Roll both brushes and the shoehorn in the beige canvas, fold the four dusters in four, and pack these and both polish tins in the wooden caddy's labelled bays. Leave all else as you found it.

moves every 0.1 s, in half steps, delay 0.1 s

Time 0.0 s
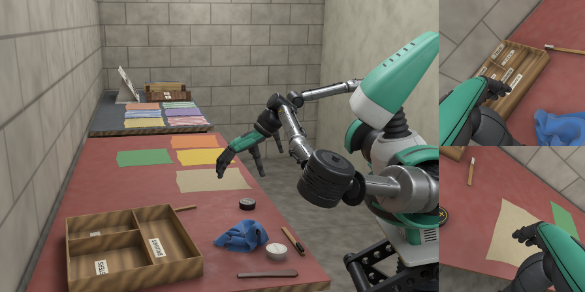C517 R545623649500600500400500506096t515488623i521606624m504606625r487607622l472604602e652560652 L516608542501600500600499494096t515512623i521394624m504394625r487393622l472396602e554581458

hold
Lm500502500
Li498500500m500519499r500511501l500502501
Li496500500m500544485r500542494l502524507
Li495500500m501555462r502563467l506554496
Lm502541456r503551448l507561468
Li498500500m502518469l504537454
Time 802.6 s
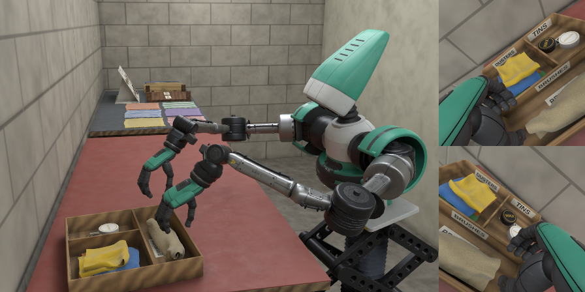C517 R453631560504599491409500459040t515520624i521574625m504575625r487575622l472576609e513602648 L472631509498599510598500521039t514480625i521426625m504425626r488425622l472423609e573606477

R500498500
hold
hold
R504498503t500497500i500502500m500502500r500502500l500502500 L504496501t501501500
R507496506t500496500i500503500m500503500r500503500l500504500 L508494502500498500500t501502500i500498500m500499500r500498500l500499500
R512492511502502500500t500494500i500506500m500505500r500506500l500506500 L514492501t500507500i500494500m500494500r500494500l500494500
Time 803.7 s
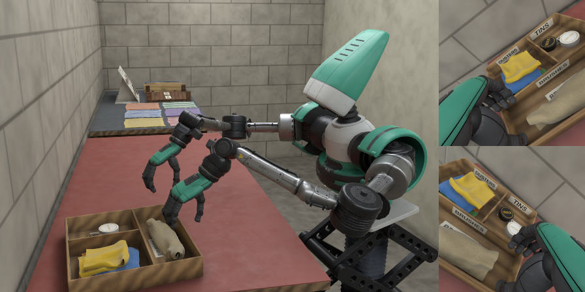C517 R458627565503600492408500461055t515512624i521581625m504582625r487582622l473584609e515601654 L479627509498600508597500525051t515486625i521420625m504420626r487419622l472417609e578605473

R527484526504502501500t500493500i500507500m500507500r500507500l500504500 L536484501498496498500t500506500i500494500m500494500r500494500l500494500
R527486526504502501500t500498500i500501500m500501500r500502500l500502499 L536484501498494500500t500502500i500498500m500498500r500498499l500498500
R528486524502502500500t500493500i500506500m500506500r500506500l500506498 L536486501498496500500t500508500i500493500m500493500r500493499l500494499e519488486
R527488526502502500500t500499500i500501500m500501500r500501500l500502499e509488528 L536488501498496498500t500503500i500498500m500498500r500498500l500499500
R527490526502502500500t500494500i500506500m500507500r500506500l499507498 L536490501498498498500t500507500i500494500m501493500r500493500l500494498
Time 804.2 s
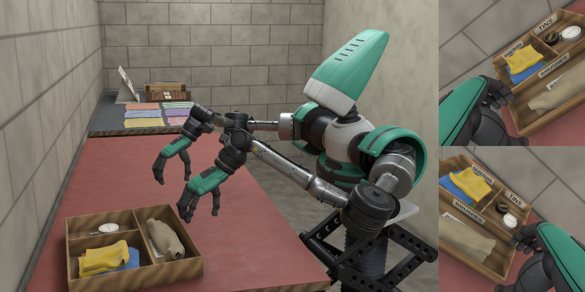C517 R465623572502600494407500463069t515505624i521589625m504589625r487589622l473588610e517600661 L489623509498600506596500529066t515494625i521412626m503413626r487412621l472410609e583603469

R529490528502502500500t500499500i500501500m500502500r500501500l499505498 L538492502496500499500t500503500i500497500m501496500r500497500l500497499
R532492531504502501500t500493500i500506500m500506500r500506500l499507497 L542492503t500508500i500492500m500492500r500492500l500493497
R534492533t500498500i500501500m500501500r500501500l500504499 L546492503498498498500t500504500i500496500m500497500r500496500l500497499
R536492534502502498500t500494500i500507500m500506500r500507500l500507497 L549492502498498498500t500508500i500492500m500492500r500492500l500494497
R538492536502502498500t500499500i500502500m500502500r500502500l499505498 L551492502t500504500i500496500m500496500r500496500l500496498
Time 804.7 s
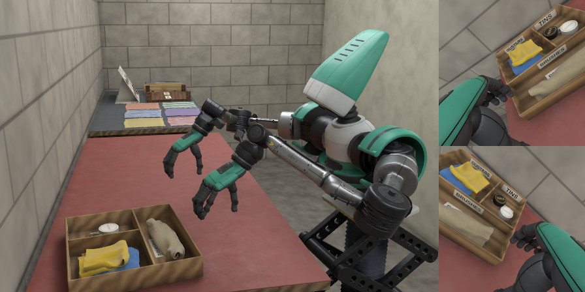C517 R474621580501600496406500465080t515499624i521593625m504594625r487594622l473593608e520599670 L501621509499600503595500531082t515502625i521405626m504405626r487404622l472404607e590603465

R539492539502502500500t500494500i500507500m500507500r500507500l499507497 L553492503498500498500t501508498i499493499m500491499r500492500l500493497
R539492539502502500500t500498500i500501500m500502500r500502500l500502499 L553492503t501504499m500496499r500496500l500496498
R538492536504502501500t500493500i500505500m500507500r500507500l500505497 L551492502498500498500t500506499i500494499m500494500r500494500l500496498
R536494534t500493499i500506499m501507500r500507500l500505497 L547492501498500500500
R532494533502502498500 L543494501498500500500m500497500
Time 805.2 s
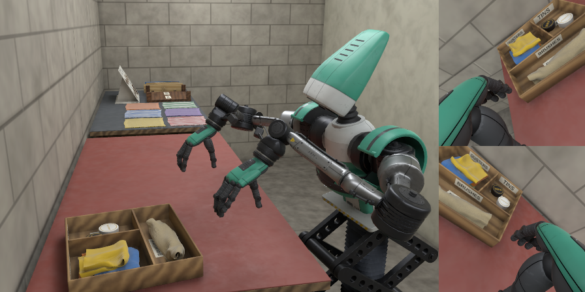C517 R484619590500600498406499467096t515491624i521602625m503602625r487603622l472601604e526598680 L515619509499600502595500531096t515511623i521395624m504395625r487395622l472397603e599602462

R529494530502502498500m500503500l500502499 L540496502498500498500
R523494525502502500500 L535494501
R520496520 L528496502498500498500
R516498513 L520498500
R509498508 L512498500
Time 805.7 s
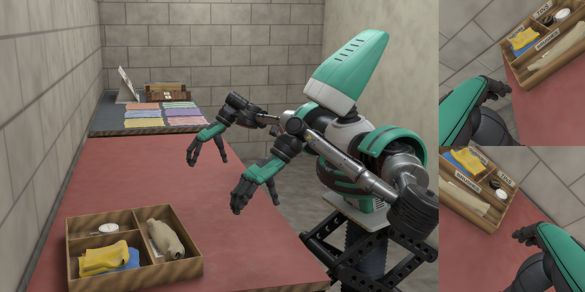C517 R491618598500600500405500468096t515488623i521605624m504606625r487607622l472604602e531597685 L524618510500600500595500531096t515512623i521396625m504394625r487393622l472396602e605601460

R503498505
hold
hold
hold
hold
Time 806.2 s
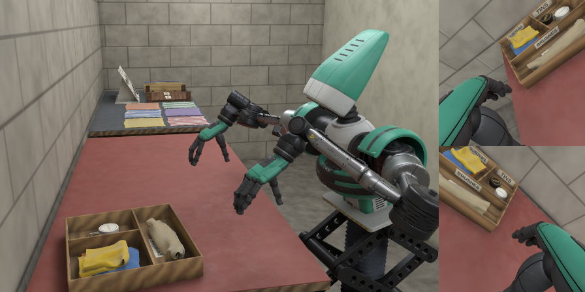C517 R492618598500600500405500468096t515487623i521605624m504606625r487607622l472604602e531597686 L525618509500600500595499531096t515512623i521396625m504394625r487393622l472396602e605601460

hold
hold
hold
hold
hold
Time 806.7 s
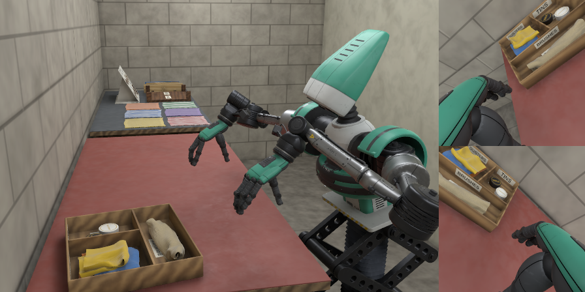C517 R492618598500600500405500468096t515487623i521605624m504606625r487607622l472604602e531597686 L525618509500600500595499531096t515512623i521396625m504394625r487393622l472396602e605601460

done
